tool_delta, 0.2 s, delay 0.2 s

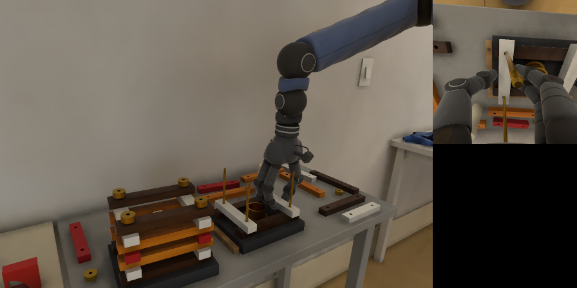R 177 388 738, -3 100 -1, -86 -3 -51, 31, tips 0 -27 177, 15 27 178, -15 27 178. Base. Camera 456, 1 31 95, 100 -2 0

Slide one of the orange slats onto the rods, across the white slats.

R494504449501500494501t500500500i500500500m500500500 B500500500
